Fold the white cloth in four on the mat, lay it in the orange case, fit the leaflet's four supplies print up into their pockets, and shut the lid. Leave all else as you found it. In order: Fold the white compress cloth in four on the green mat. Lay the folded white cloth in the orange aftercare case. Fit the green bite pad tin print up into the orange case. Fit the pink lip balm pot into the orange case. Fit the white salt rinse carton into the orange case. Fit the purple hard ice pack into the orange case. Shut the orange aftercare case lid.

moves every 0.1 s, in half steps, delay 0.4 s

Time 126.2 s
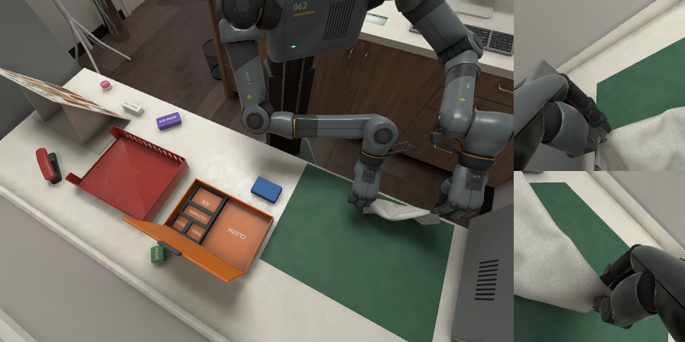C563 R570681313499600497471496404000t516550619i525562626m506553622r487552621e494649371 L612659298497599489519511597000t516453621i524448625m506449623r487453621e647630410

R448450485486506506500 L464498466493512502500
R441464472490508505500 L454500459493512502500
R438480461495510503500 L445504453496512501500
R438494455498510501500 L441506451496512501500
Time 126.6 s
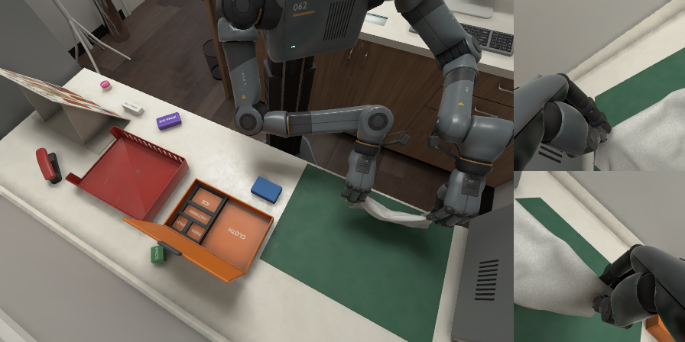C563 R561668312495599485468485407000t516550619i525562626m506553622r487552621e489649370 L607658293495599484526517595000t516453621i524448625m506449623r487453621e645631407

R441502451498508499500 L439506451496510501500
R441504451500508500500e464490496 L441508451498510501500
R441504453499508502500e464490494 L441506451498510501500
R443504454499508502500e468492495 L441506451498510501500
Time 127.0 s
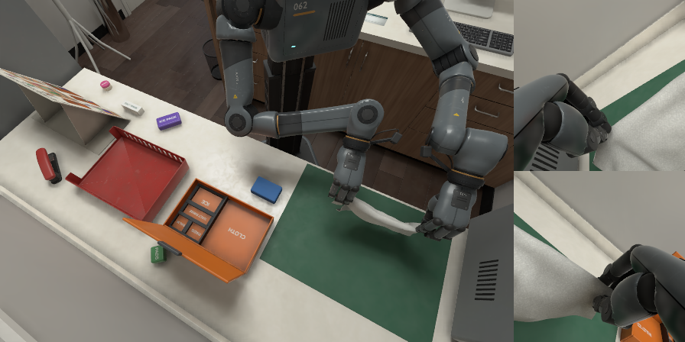C563 R548660305491597478462476411000t516550619i525562626m506553622r487552621e480647368 L596658283492598480536522591000t516453621i524448625m506449623r487453621e637630396

R447504459500508500500e473494498 L448506458498510499500
R458504467500506500500e479492500 L458504465496508499500
R476502483498504499500 L477502481
hold
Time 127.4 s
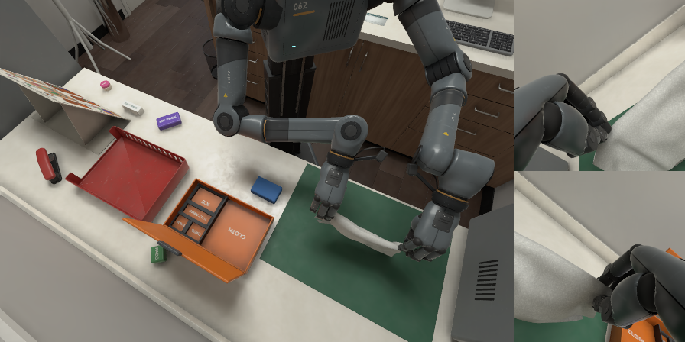C563 R536660296489597478458475413000t516550619i525562626m506553622r487552621e474645367 L585660273489597479542523588000t516453621i524448625m506449623r487453621e630628388

hold
hold
hold
R499500498
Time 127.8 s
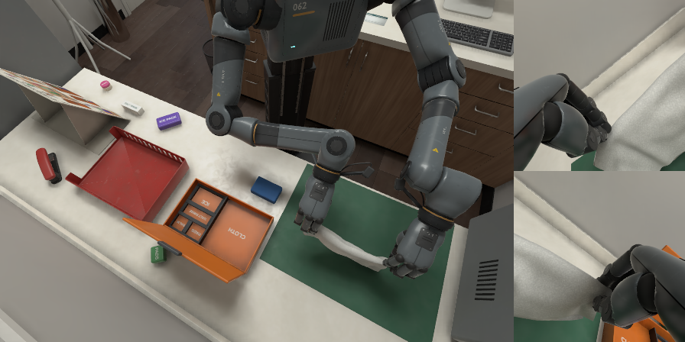C563 R527661289489597479454476415000t516550619i525562626m506553622r487552621e470644367 L575661266489597479547524585000t516453621i524448625m506449623r487453621e621625381

hold
hold
hold
hold
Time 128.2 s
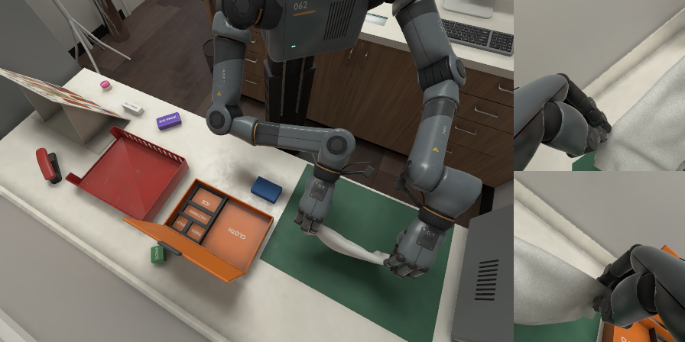C563 R527661289488597478454475415000t516550619i525562626m506553622r487552621e470644367 L576661266488597478547525585000t516453621i524448625m506449623r487453621e621625381

hold
hold
hold
hold
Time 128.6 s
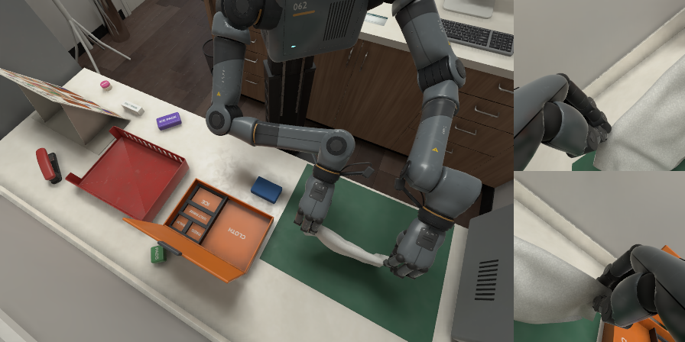C563 R527661289489597478454475415000t516550619i525562626m506553622r487552621e470644367 L576661266488597478547525585000t516453621i524448625m506449623r487453621e621626381

hold
R509508519498500501500 L511510518498500501500
R518520539495500503500 L523522536495500503500
R526528553494500505500 L531530549494500505500
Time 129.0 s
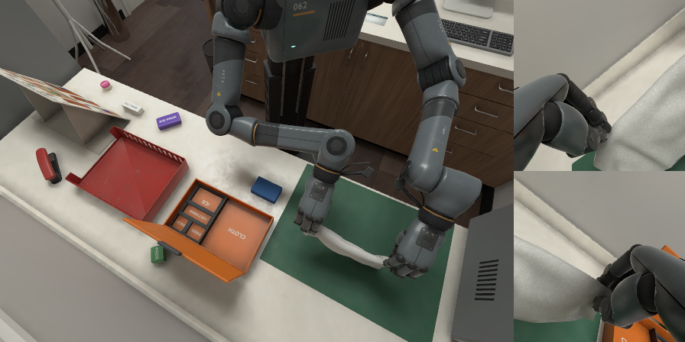C563 R527661289489597478454475415000t516550619i525562626m506553622r487552621e470644367 L576661266489597478547525585000t516453621i524448625m506449623r487453621e621626381

R531530559493500504500 L534530554492500506500
R529532558493500504500 L536534556492500506500
R526534560493502502500 L534536556494500505500
R529534558495502503500e511516518 L532536555495500503500
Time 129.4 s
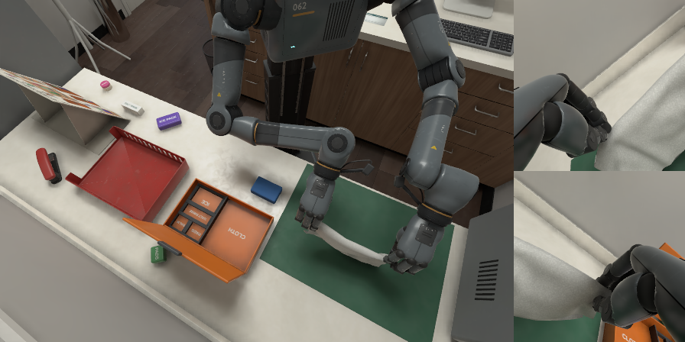C563 R529663292488596476454473415000t516550619i525562626m506553622r487552621e470646368 L578663269488596476546527585000t516453621i524448625m506449623r487453621e625629385

R529534557495500503500 L532536555495500503500
R530534555495500503500 L532536553495500503500
R528536554 L531534551497500503500
R526534547498500501500e520522531 L526536547
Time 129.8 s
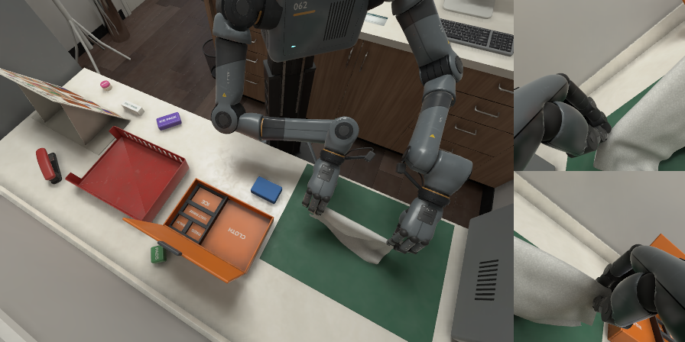C563 R535670305485594471455467417000t516550619i525562626m506553622r487552621e472650374 L585670281484594471545533583000t516453621i524448625m506449623r487453621e633636398

R522534538e522524538 L520536539498500501500
R518534532e522524544 L516534532
R515532527e520522545 L515532527
R514532525e519520543 L515534525
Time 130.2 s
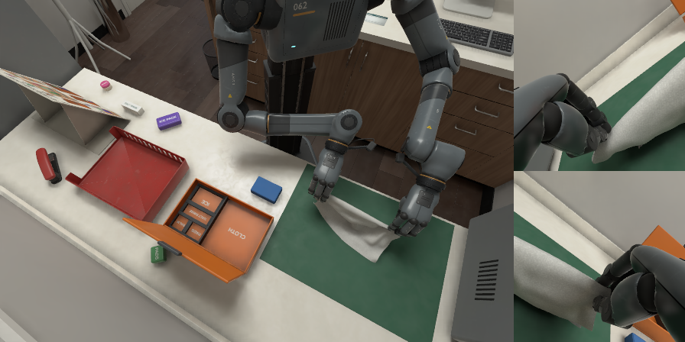C563 R541678317483593468455463418000t516550619i525562626m506553622r487552621e475654378 L592678293483593468544537582000t516453621i524448625m506449623r487453621e639640412

R512532524e517518541 L514534525
R512530522e514512531 L512530522
R511526520t505522487 L511526520t506472484
R507516512t503512493i498481493m500500499r500504500 L507518512t504483491i499513494m500502498r500495501
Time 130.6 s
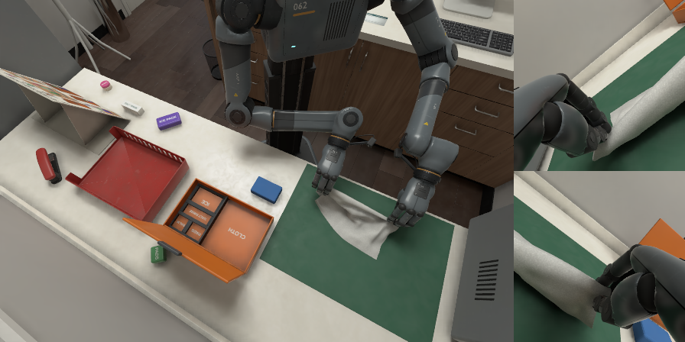C563 R545685324482593467456462418000t516550619i525562626m506553622r487552621e480659387 L596685300482592466544538581000t516453621i524448625m506449623r487453621e641642420

Rt501491501i500496497m500509501r499508500 Lt502505500i501494500m500491501r499489500
Rt500476504i501505499m500513502r499513500 Lt501520502i501486500m500482502r498481500
Rt501474504i501508499m500514502r499509499 Lt500522503i501487501m500485502r499486500
Rt501478503r499509500 Lt500518502i501489500m500490500r499491500
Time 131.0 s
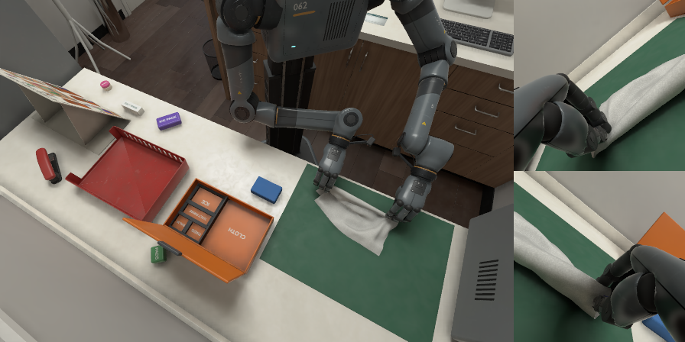C563 R548692329482593467456462418000t516550619i525562626m506553622r487552621e483661394 L599692305482592466544538581000t516453621i524448625m506449623r487453621e643642424

Rt500491501m500504501r499506500 Lr500495500
Rt500499500i500501500 Lm500498500
hold
hold
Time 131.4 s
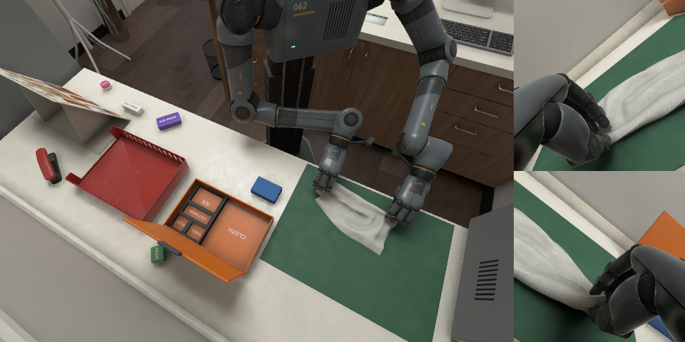C563 R548692330482593467456462418016t517532623i525565624m506565624r486563621e483661394 L599693306482593467544538581015t517467623i525437625m506435625r486436621e643642425

R500498500 L500496500502500501500
R498482499507500496500 L500482500509500497500
R497462497515500492500t500498500i500502500m500502499r500502500 L499464498515500490500t500502500i500498500m500498500r500497500
R491450489520500489500 L493450490518500489500
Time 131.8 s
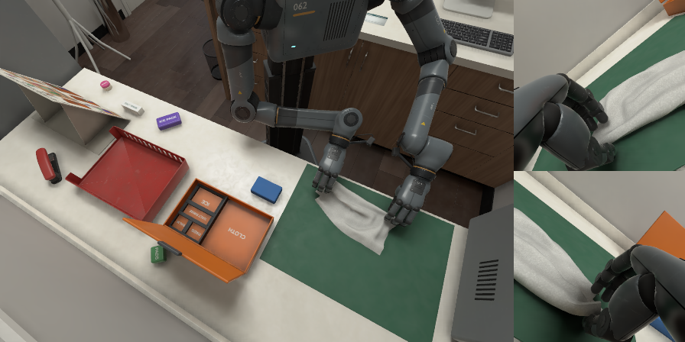C563 R548692330482593467456462418028t517525623i526569624m506569625r485569621e483661394 L599693306482593467544538581027t517475623i525432625m506431625r486432621e643642425

R487448480520500489500t500497500i500503500m500503500r500503500 L487446481520502489500t500502500i500497500m500498500
R486452475515500492500t500496500i500503500m500503500r500503500 L486452475517502491500t500503500i500497500m500497500r500497500
R486462475510500495500 L486462475512500493500t500503500i500497500
R492478485m500502500e498494485 L491480487
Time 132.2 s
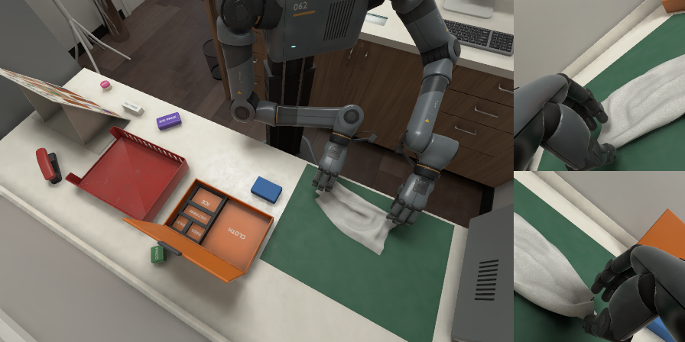C563 R548687330486596474455470416029t517524623i526570624m506569624r485570621e483661394 L599687305486596474546530584029t517476623i526431625m506430625r485430621e644641423

hold
hold
L500498500
hold
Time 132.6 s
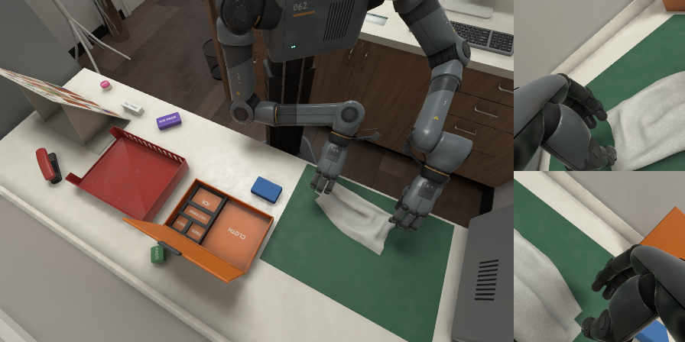C563 R546678325492598484453482413036t517521623i526573624m506573624r485573621e484661392 L596678301491598485547518586035t517479623i526427625m506427625r485427621e644636413

hold
hold
L500500500
hold
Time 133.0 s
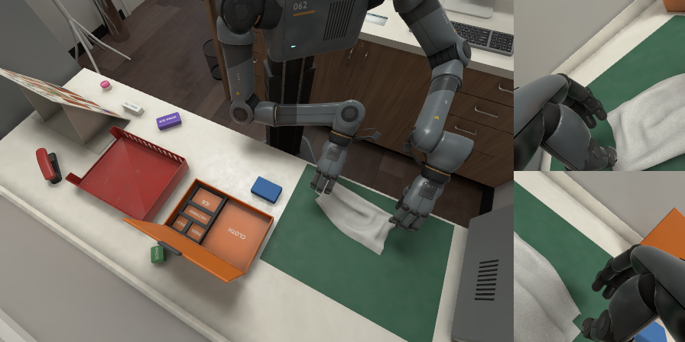C563 R546678325492598484453482413036t517520623i526573624m506573624r485573621e483660391 L596678301491598484547518586036t517479623i526427625m506427625r485427621e644636412

hold
hold
R515498486504484499500t500499500i500501500m500501500r500502500 L513490520500490500500
R533496472506466500500t500497500i500503500m500503500r500504500 L526480545500478500500
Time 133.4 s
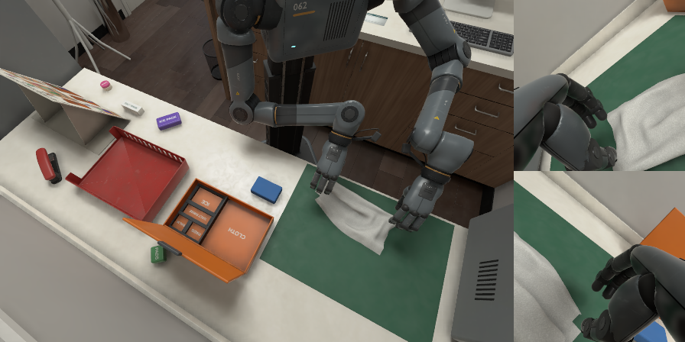C563 R546678325492598484453482413037t517520623i526573624m506573624r485573621e483660391 L596678301491598484547518586036t517479623i526427625m506427625r485427621e644636412

R547494462506452500500i500503500 L537476565500468500500
R555494456509444498500t500497500i500503500m500503500 L541472574500464500500
R556494452509440498500t500497500i500503500m500503500r500502500 L542474577500464500500
R556496450507438498500r500502500e492474450 L542478577502462501500
R557500448506438500500t500497500i500502500m500502500r500503500e493470446 L544482578502462501500
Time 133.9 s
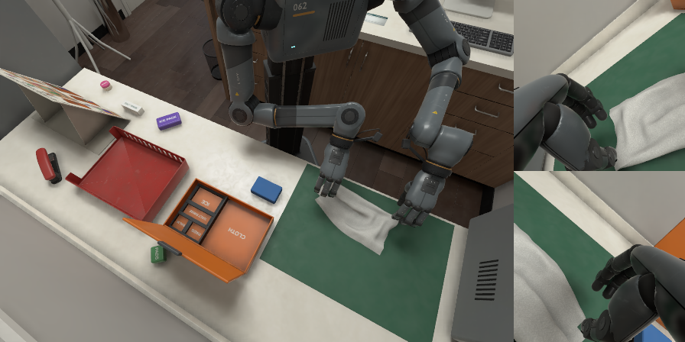C563 R549678322494599486464484408038t517519623i526574625m506574624r485575621e483659388 L599676305493598484540518590036t517479623i526427625m506427625r485427621e645637417

R558502450506438500500i500502500m500502500 L543484575502464501500
R558504452506438500500 L538486568502466499500
R558506452504438499500 L534490556501472498500
R558508452504438501500 L520496533500484500500
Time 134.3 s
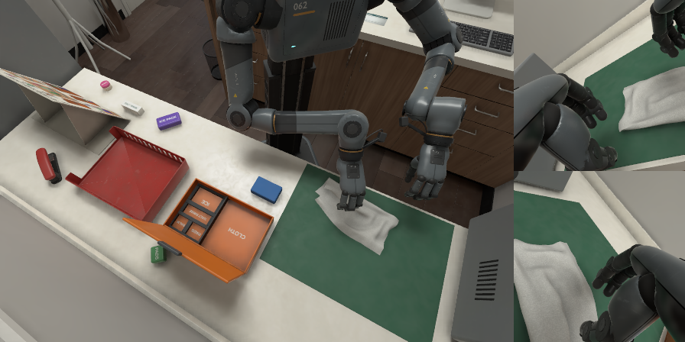C563 R561677312499600492506492401045t517516623i526578625m506578624r485578621e482655379 L608670322497598482514518597036t517479623i526427625m506427625r485427621e648639436

R556510452502440501500 L505500510502494501500
R550510458502448501500
R539508466502458501500
R522502481501476498500
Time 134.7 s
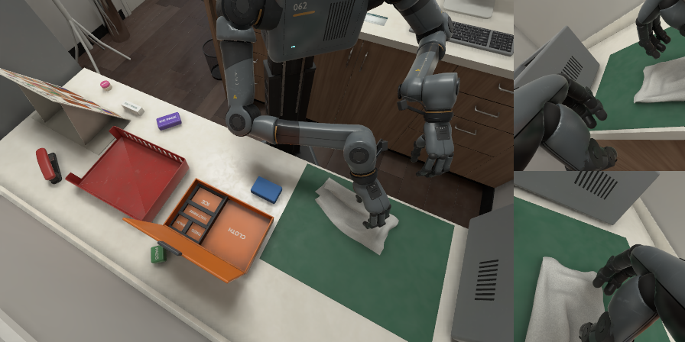C563 R573678301500600497549497413049t517514623i527579625m506580624r484580621e484647368 L616667336501598482490518598036t517479623i526427625m506427625r485427621e647640451

hold
hold
hold
R499502498500500500500
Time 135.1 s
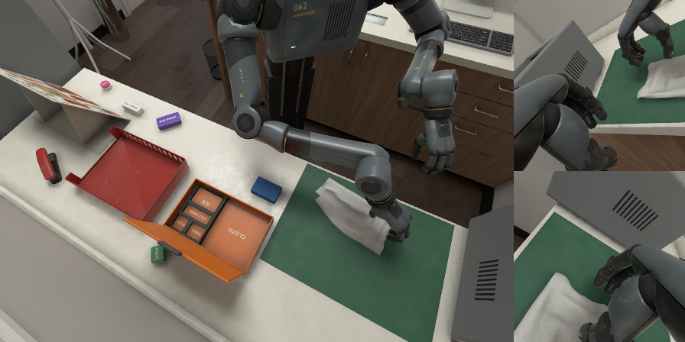C563 R584680292499600500578501438049t517514623i527580625m506580624r484580621e491637358 L617667337502598482487518598036t517479623i526427625m506427625r485427621e646640452

R501502498
L502502501
hold
hold
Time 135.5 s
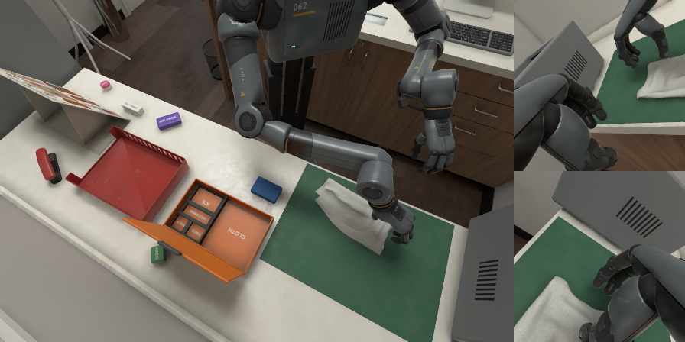C563 R584680292500600499580499440049t517514623i527580625m506580624r484580621e492637358 L617667337502598482488518598036t517479623i526427625m506427625r485427621e646640452

hold
hold
R507518498
R514538496
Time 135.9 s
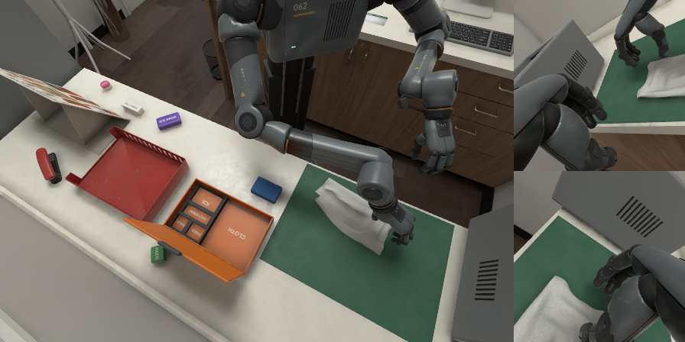C563 R585680292500600500580500440049t517514623i527580625m506580624r484580621e492637358 L617667337502598482488518598036t517479623i526427625m506427625r485427621e646640452

R516548496499500502500
R514548496
R509542497
R505534497
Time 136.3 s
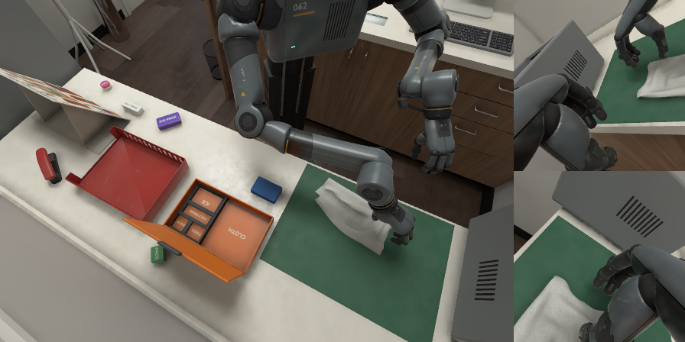C563 R585681292500600500580500440049t517514623i527580625m506580624r484580621e493637358 L617667337502598482488518598036t517479623i526427625m506427625r485427621e646640452

R500526500500500500500
R499520502
R499512502
hold
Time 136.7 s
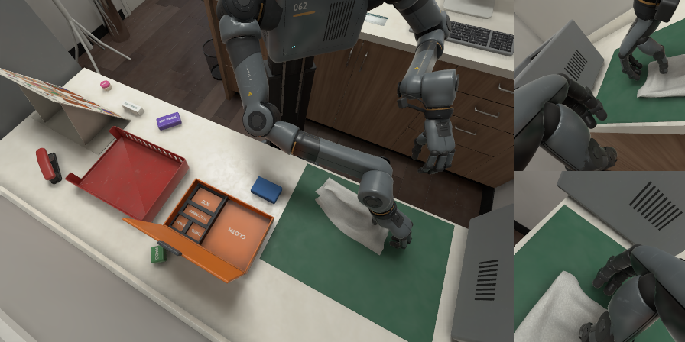C563 R588691291499600500580501440049t517514623i527580625m506580624r484580621e498637359 L617667337502598482488518598036t517479623i526427625m506427625r485427621e646640452

Rt501500501
hold
R498510499t501502501i500498500m500498500r500498500
R496510501t501505500m500499500r501494500
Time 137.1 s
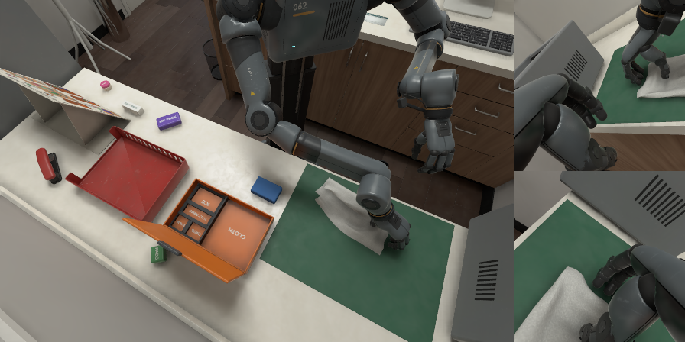C563 R588695291499600499580501440049t516514623i527580625m506580624r484580621e500637360 L617667338502598482488518598036t517479623i526427625m506427625r485427621e646640452

R495508503t501502500m500498500r500498500
R493508504501500498500t501504500i500498500r500495500
Rt501514498i499492499m500496499
R493508504t501504500i500496500m500496500
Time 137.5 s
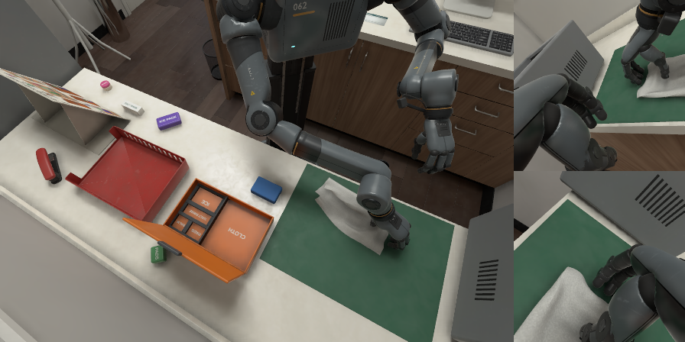C563 R588694291499600500580501440049t516514624i527579625m506580624r484580621e500637360 L617667338502598482488518598036t517479623i526427625m506427625r485427621e646640452

R493508504t501500500i500496500m500496500r500496500
R495508503t501496501i500497501m500496501
R495508503m500496500r500495500
R493508504i500496500m500496500
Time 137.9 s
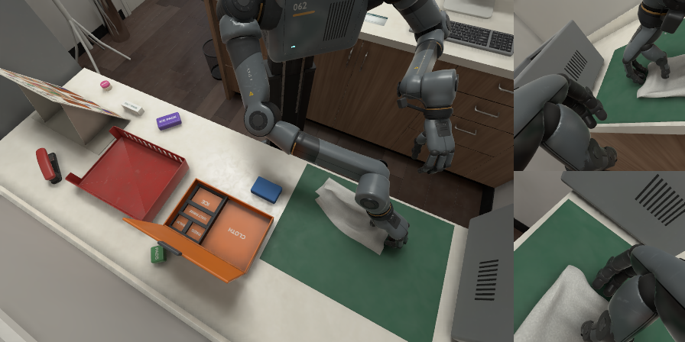C563 R587694291499600500580501441042t516518623i526576624m506577624r485574621e499638360 L617667338502598482488518598036t517479623i526427625m506427625r485427621e646640452

R492508506i499494500m500495500r500495500
R490508505m500495500
R490508505i499495500m500495500r500495500
R491508503m500495500
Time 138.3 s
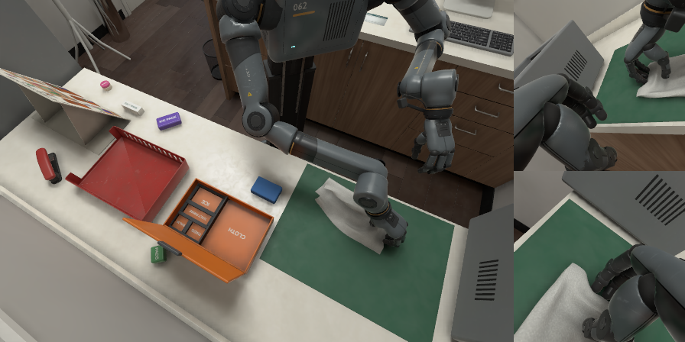C563 R587695292499600500581500441034t516521623i526571625m506572625r485570621e497639360 L617667337502598482488518598036t517479623i526427625m506427625r485427621e646640452

R493508504t501507499i500495498m500498499r500495500
R490508505t502522495i499487496m500495498r500496500
R490508505t503534488i498481492m500492496r500496500
R493508504t504533487i499483493m500491497r500497500
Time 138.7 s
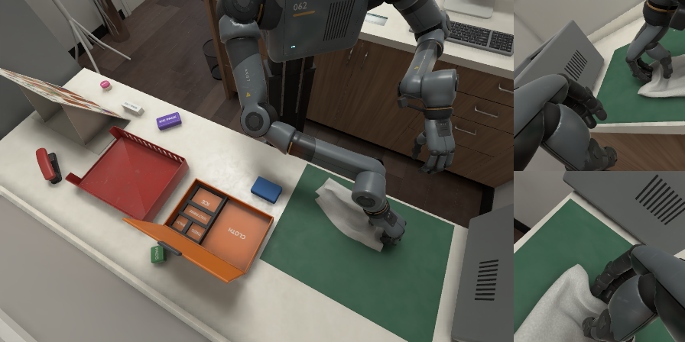C563 R586694293499600500581500441028t517522623i525565625m506567624r486565621e496639361 L617667338502598482488518598036t517479623i526427625m506427625r485427621e646640452

R496504501t503524489i499485494m500492497r500496500
R495502503m500493498
R493502504t503522490i499484494m500492498r500496500
Rt503523490i499482493m500491498r500496500
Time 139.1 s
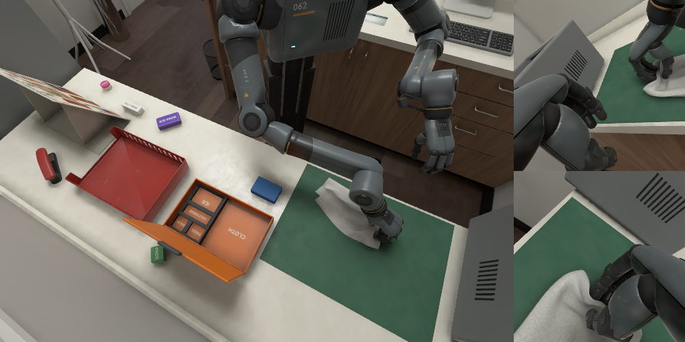C563 R584695294499600500580501441005t518536620i524555622m506561623r486560621e494640361 L617667338502598482488518598036t517479623i526427625m506427625r485427621e646640452

Rt503524489i498481492m500491497r500496500
Ri498480492m500490497r500496500 L500500500
Rt504526488i498479492m500489496
Ri498479491r500497500
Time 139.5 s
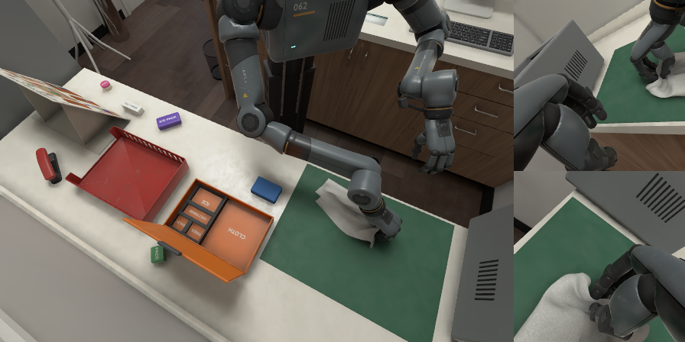C563 R584695294500600500581500441001t518540620i524556623m506558623r487556621e493641362 L617667337502598482488518598036t517479623i526427625m506427625r485427621e646640452

R496508501t504527486i498478490m500488495
Rt504529486i498477490m500488495r500497500
R495502503
R493486502m500488495
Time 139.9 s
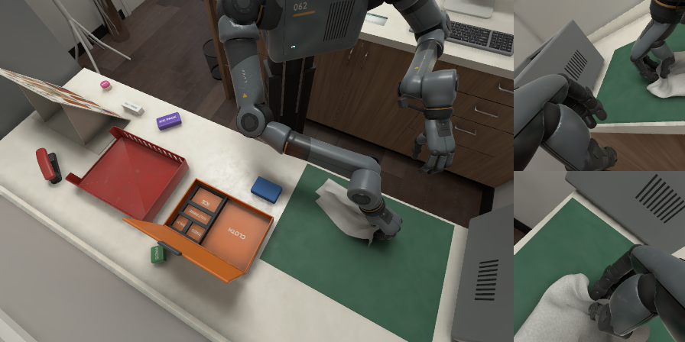C563 R584695294500600499581500441000t518539621i524555624m506557624r487552621e493641362 L617667337502598482488518598036t517479623i526427625m506427625r485427621e646640452

R493470502t504531485i498476489m500487495r500498499
R495456503m500487494
R495456503t504532484i498476489m500487494e487486488
R497458503i498475488m500486493
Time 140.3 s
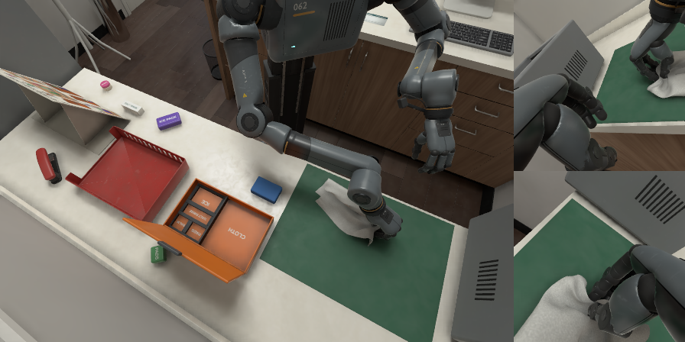C563 R584694294500600500581500441000t517539622i524554625m506556625r487549622e493641362 L617667338502598482488518598036t517479623i526427625m506427625r485427621e646640452

R498468501t505533483
R498484499
R500496500
hold
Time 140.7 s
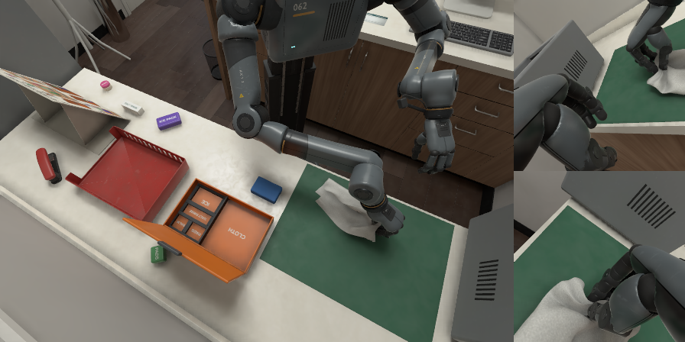C563 R582687295500600500580500440000t517538622i524553625m506556625r487547621e490640360 L617667337502598482488518598036t517479623i526427625m506427625r485427621e646640452

hold
hold
R504476495
R505452489
R506434485
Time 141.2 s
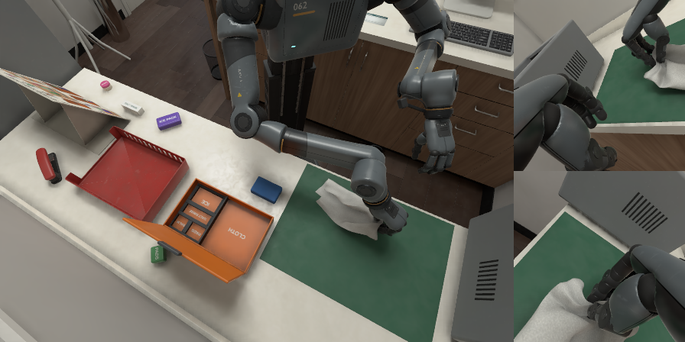C563 R582682295499600500580500440000t517538622i524553625m506555625r487547621e489638359 L617667337502598482488518598036t517479623i526427625m506427625r485427621e646640452

R507426483
R508420481
R509420482
R509424482
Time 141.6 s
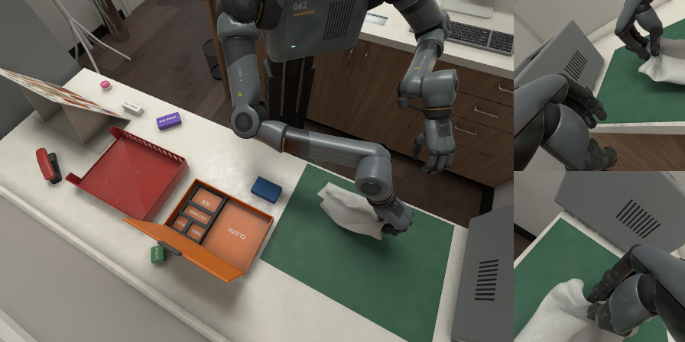C563 R583676293499600500580500441000t517538622i524553625m506555625r487547621e490637358 L617667337502598482488518598036t517479623i526427625m506427625r485427621e646640452

R512428481
R513432479
R514432479
R514434479
